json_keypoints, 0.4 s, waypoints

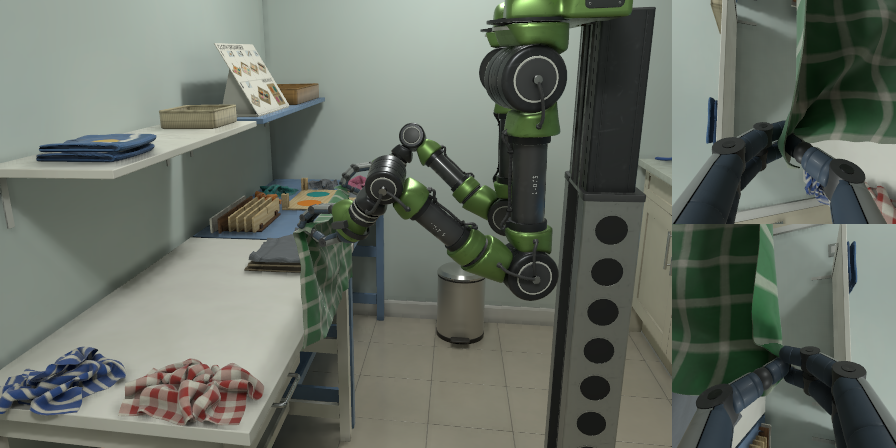R 508 -214 1097, 88 41 -24, 22 10 97, 0, tips 0 -4 141, 12 4 144, -12 6 145. L 510 202 1098, 88 -42 -24, -22 10 -97, 0, tips 0 4 145, 12 -2 147, -12 -5 147. Base. Camera 190 1380 1451, 21 -94 -28, -98 -21 -3
{"right": {"points": [401.8, -263.3, 1126.4, 505.3, -215.5, 1087.7, 509.7, -213.5, 1107.1], "thumb": [0.0, -4.0, 141.5], "index": [11.5, 4.4, 143.8], "middle": [-11.5, 5.9, 144.6]}, "left": {"points": [404.5, 251.5, 1126.7, 507.5, 202.6, 1088.0, 511.9, 200.6, 1107.4], "thumb": [0.0, 4.2, 145.2], "index": [11.5, -2.0, 147.1], "middle": [-11.5, -5.1, 146.7]}, "base": [0.0, 0.0, 0.000]}

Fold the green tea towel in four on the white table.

{"right": {"points": [406.7, -262.3, 1084.6, 507.4, -215.5, 1037.9, 513.0, -213.0, 1056.9], "thumb": [0.0, 12.3, 132.1], "index": [11.5, -7.9, 137.5], "middle": [-11.5, -8.9, 137.4]}, "left": {"points": [408.9, 250.6, 1084.2, 509.2, 203.2, 1037.4, 514.8, 200.5, 1056.5], "thumb": [0.0, -21.8, 128.6], "index": [11.5, 19.0, 135.5], "middle": [-11.5, 16.3, 135.1]}, "base": [0.1, 0.1, 0.000]}
